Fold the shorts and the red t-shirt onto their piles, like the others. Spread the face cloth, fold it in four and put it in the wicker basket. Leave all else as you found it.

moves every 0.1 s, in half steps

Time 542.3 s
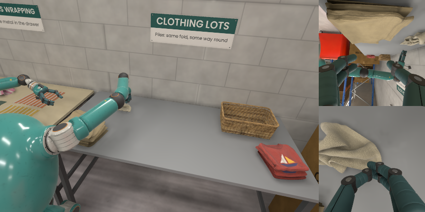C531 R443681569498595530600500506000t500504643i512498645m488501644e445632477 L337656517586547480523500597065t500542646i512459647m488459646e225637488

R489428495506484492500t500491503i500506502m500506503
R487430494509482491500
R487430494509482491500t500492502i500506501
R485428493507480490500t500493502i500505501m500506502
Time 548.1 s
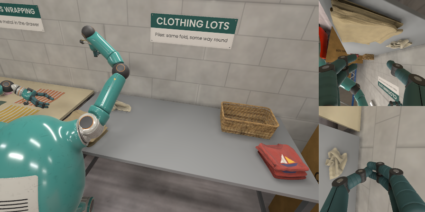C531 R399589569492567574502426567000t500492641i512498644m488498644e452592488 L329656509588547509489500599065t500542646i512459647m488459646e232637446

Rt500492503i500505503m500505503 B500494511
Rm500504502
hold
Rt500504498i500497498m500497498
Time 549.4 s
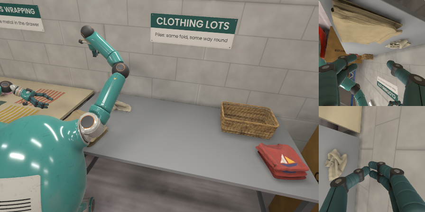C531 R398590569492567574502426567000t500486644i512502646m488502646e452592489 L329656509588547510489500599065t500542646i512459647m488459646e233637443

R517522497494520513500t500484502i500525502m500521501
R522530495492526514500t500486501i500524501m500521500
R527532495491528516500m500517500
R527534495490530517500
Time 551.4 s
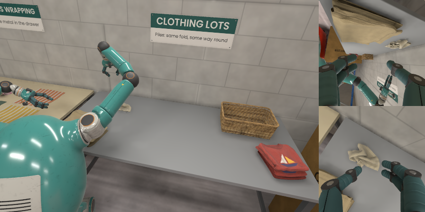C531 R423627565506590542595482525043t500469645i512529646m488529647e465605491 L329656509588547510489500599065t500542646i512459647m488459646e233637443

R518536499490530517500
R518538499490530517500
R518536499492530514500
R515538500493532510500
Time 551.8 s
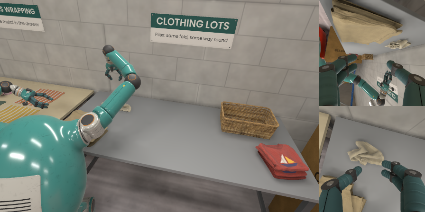C531 R427635565503594535600495503043t500469645i512529646m488529647e468608491 L329656509588547510489500599065t500542646i512459647m488459646e233637443

R515538500494532508500
R515538500494534508500
R515538500495534506500
R514538502495534506500
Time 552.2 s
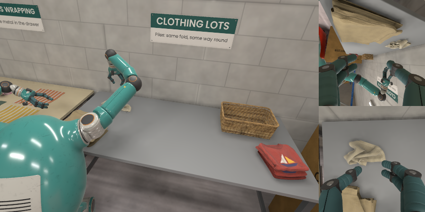C531 R430644565505595529597501478043t500469645i512529646m488529647e469611491 L329656509588547510489500599065t500542646i512459647m488459646e233637443

R514538502495534506500
R514538504495534506500
R514538504495534506500
R514538504495534506500
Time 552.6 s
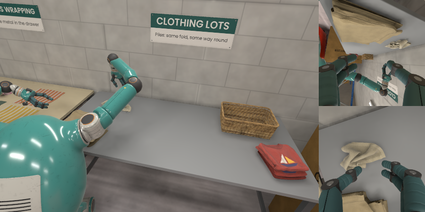C531 R433652566507597524588505453043t500469645i512529646m488529647e469614492 L329656509588547510489500599065t500542646i512459647m488459646e233637443

R515540507493534506500
R515538507493534506500
R513540506495534506500
R513538506496534505500e496506505
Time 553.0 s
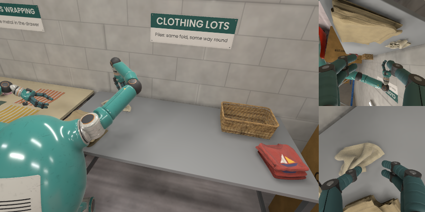C531 R436661567508598517573506431043t500469645i512529646m488529647e468618494 L329656509588547510489500599065t500542646i512459647m488459646e233637443

R512540508496534505500
R512538508495534506500
R514540508495534506500
R511540509495534506500
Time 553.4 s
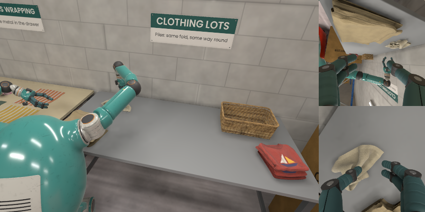C531 R439670569507599511552505415043t500469645i512529646m488529647e467620496 L329656509588547510489500599065t500542646i512459647m488459646e233637443

R509542509495534506500
R511540509495534506500
R511540509495534506500
R509540509495534506500
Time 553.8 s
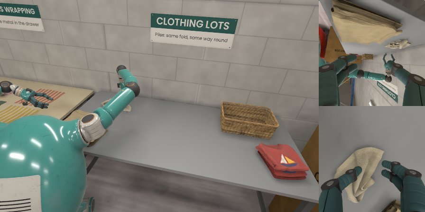C531 R441679571504600505528503404043t500469645i512529646m488529647e465625498 L329656509588547510488500599065t500542646i512459647m488459646e233637443

R509536509496532505500
R507530508496528505500
R504524506497520503500
R503518503497514503500
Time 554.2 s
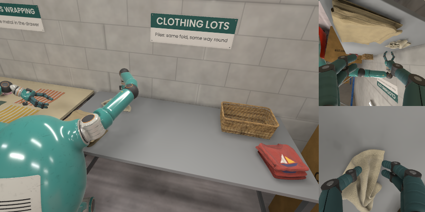C531 R443686572501600501507501400043t500469645i512529646m488529647e463629500 L329656509588547510488500599065t500542646i512459647m488459646e233637443

R501512503499508502500
hold
hold
R504506500
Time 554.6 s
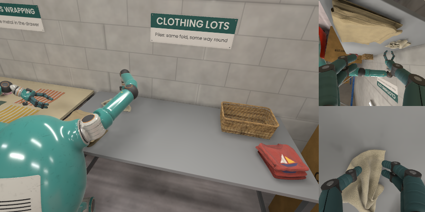C531 R443687573500600500503500400043t500469645i512529646m488529647e462630501 L329656509588547510489500599065t500542646i512459647m488459646e233637443

R506514501
R508524502
R508530502
R506534501
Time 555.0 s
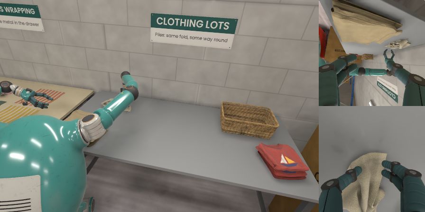C531 R444692573500600500503500400043t500469645i512529646m488529647e463632501 L329656509588547510489500599065t500542646i512459647m488459646e233637443

R504532502
R503528499
R501524498
R500518500
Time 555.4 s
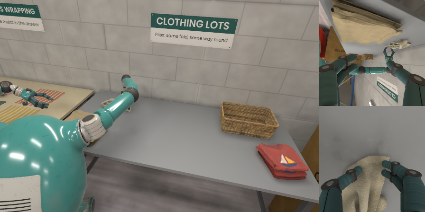C531 R445698573500600500503500400043t500469645i512529646m488529647e464635501 L329656509588547510489500599065t500542646i512459647m488459646e233637443

R500514500
hold
R500502500
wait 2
R500502500
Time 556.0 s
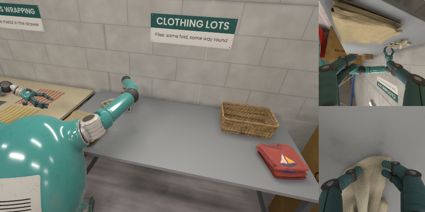C531 R445700573500600500503500400043t500469645i512529646m488529647e463636501 L329656509588547510489500599065t500542646i512459647m488459646e233637443

R500504500
R500506500
R500506500
R500506500m500501500
R500508500i500500501
Rt500501501
hold
hold
Rt500501500
Rm500501500
hold
hold
R500506500
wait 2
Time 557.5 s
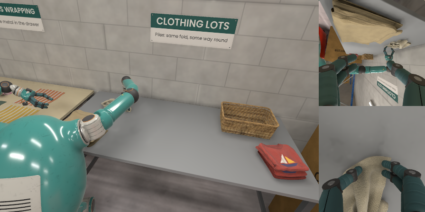C531 R445700573500600500503500400042t500470646i512529647m488529646e463636501 L329656508588547510489500599065t500542646i512459647m488459646e233637443

Rt500506500i500495500m500496501
R500508500
Ri500495500m500496500
Rt500506500i500495500m500495500
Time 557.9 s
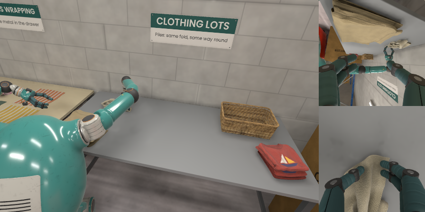C531 R445700573500600500503500400033t500475646i512525647m488526647e463636501 L329656508588547510489500599065t500542646i512459647m488459646e233637443

Rt500506500i500495500m500494500
Rt500506500i500495500
Rt500506500i500495500m500495500
Rt500506500i500495500m500495500
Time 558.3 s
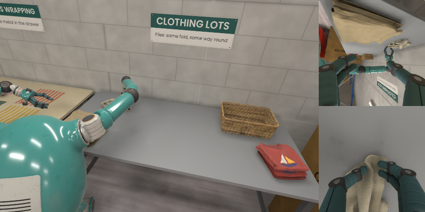C531 R445700573500600500503500400021t500482646i512520646m488521647e463636501 L329656508588547510489500599065t500542646i512459647m488459646e233637443

Rt500505500i500495500m500495500
Rt500505500i500495500m500495500
Rt500505500i500495500m500495500
Rt500505500i500496500m500495500
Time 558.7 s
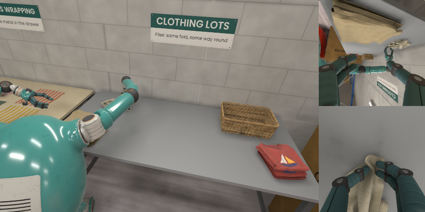C531 R445700573500600500503500400011t500487646i512515646m488515646e463636501 L329656508588547510489500599065t500542646i512459647m488459646e233637443

Rt500506500i500495500m500495500
Rt500506499i500495500m500495500
Rt500501499i500495500m500495500
R503508499i500494500m500494500
Ri500499500m500494500
Rm500494499
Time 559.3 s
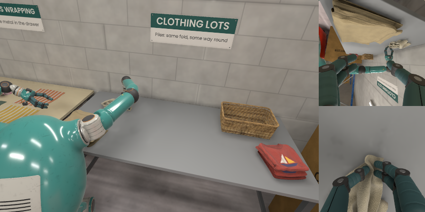C531 R445700573500600500503500400008t500486646i512512647m488511647e464636501 L329656508588547510489500599065t500542646i512459647m488459646e233637443

R502508501m500493499
Ri500498499m500497499
Rt500512495i500491497m500491496
Rt500522489i500483493m500484492
R502506501t500528484i500479490m500479489
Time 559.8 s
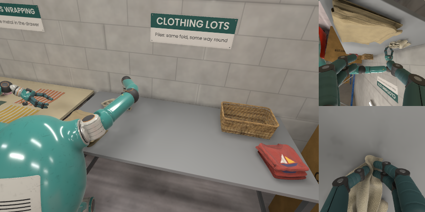C531 R445700573500600500503500400005t500487646i512510646m488508646e464636501 L329656508588547510489500599065t500542646i512459647m488459646e233637443

R500506500t500527485
hold
R500508500
Ri500483492
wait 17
R498492499
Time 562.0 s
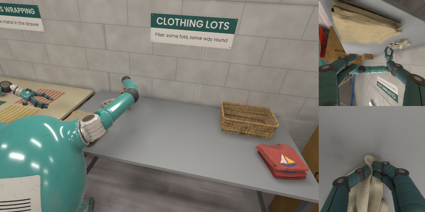C531 R445700573500600500503500400003t500488645i512509645m488508646e463636501 L329656508588547510489500599065t500542646i512459647m488459646e233637443

R496474498
R493450501
R488432501498502499500
R485426500
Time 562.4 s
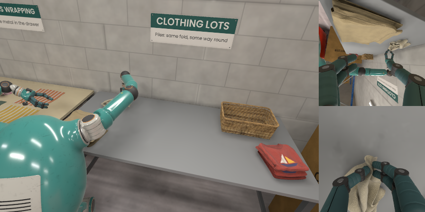C531 R443689573500600500503500400003t500488645i512508645m488508646e462632501 L329656509588547510489500599065t500542646i512459647m488459646e233637443

R483430499500500500500
R483430499506500501500
R480430500513500501500
R477430498514498502500
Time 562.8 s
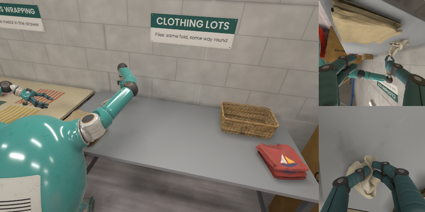C531 R439673573499600506503506400003t500488645i512508645m488508646e462625500 L329656509588547510489500599065t500542646i512459647m488459646e233637443

R472432498514496502500
R472432498515498500500
R468434498515498500500
R466434498514498502500
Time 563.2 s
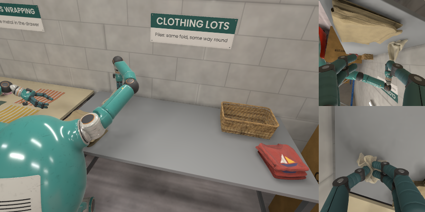C531 R432658572499598517505517402003t500488646i512508645m488508646e464618497 L329656509588547510489500599065t500542646i512459647m488459646e233637443

R466434498514498502500
R466434498514498502500
R464436497514498502500
R464436497517498501500e493466490
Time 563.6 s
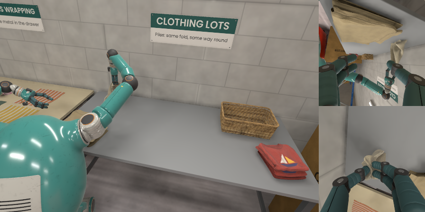C531 R424644572497596528506528404003t500488646i512507645m488507646e463613496 L329656509588547510489500599065t500542646i512459647m488459646e233637443

R464436497517498501500e493470490
R465436495516498503500e491476496
R462438496516498503500e489476495
R460440495517498501500
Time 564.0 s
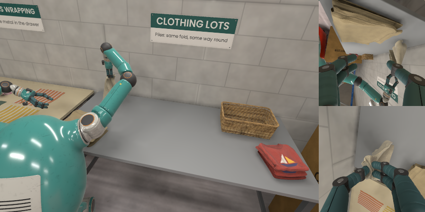C531 R416629571495592540507540409003t500487646i512507645m488507646e461607494 L329656509588547510489500599065t500542646i512459647m488459646e233637443

R460440495517498501500
R459440494517498501500
R458440492517498501500
R458440492517498501500
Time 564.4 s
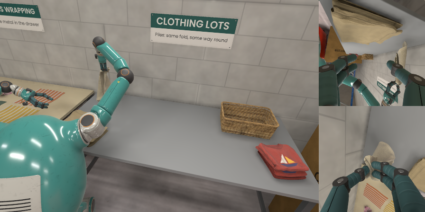C531 R407616570494586551508551415003t500487646i512507644m488507645e457602493 L329656509588547510489500599065t500542646i512459647m488459646e233637443

R457440493517498501500
R455442493517498501500
R456444491517498501500
R459450492515500500500
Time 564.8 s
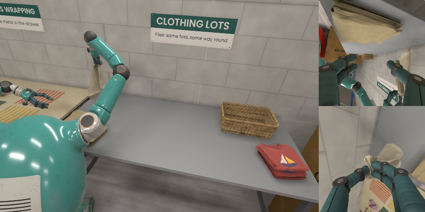C531 R398603568493579561509562422002t500487646i512506644m488507645e452597492 L329656509588547510489500599065t500542646i512459647m488459646e233637443

R466460493513500501500
R474470495510498502500
R482478496506498501500
R492488498
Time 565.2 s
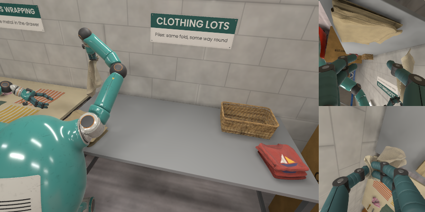C531 R392597567492575566509566426002t500487646i512506644m488506645e448594492 L329656509588547510489500599065t500542646i512459647m488459646e233637443

R497498501
hold
hold
hold
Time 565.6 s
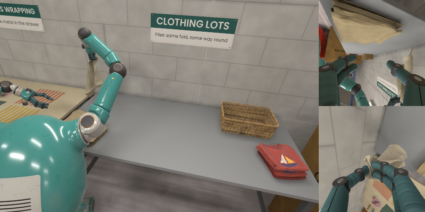C531 R392597568492575566509566426002t500487646i512506644m488506645e448593492 L329656509588547510489500599065t500542646i512459647m488459646e233637443

hold
hold
hold
hold
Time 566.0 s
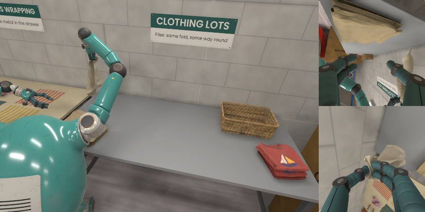C531 R392597568492575566509566426002t500487646i512506644m488506645e448593492 L329656509588547510489500599065t500542646i512459647m488459646e233637443

hold
hold
hold
hold
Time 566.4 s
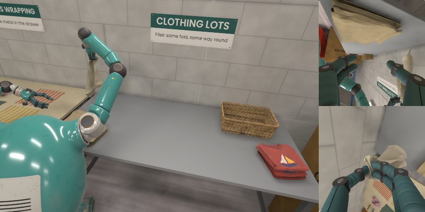C531 R392597568492575566509566426002t500487646i512506644m488506645e448594492 L329656509588547510489500599065t500542646i512459647m488459646e233637443

hold
hold
hold
hold
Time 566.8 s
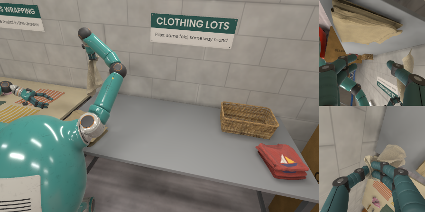C531 R392597568492575566509566426002t500487646i512506644m488506645e448594492 L329656509588547510489500599065t500542646i512459647m488459646e233637443

hold
hold
hold
hold
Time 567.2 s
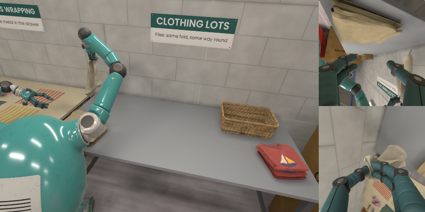C531 R392597568492575566509566426002t500487646i512506644m488506645e448594492 L329656509588547510489500599065t500542646i512459647m488459646e233637443

hold
hold
hold
hold
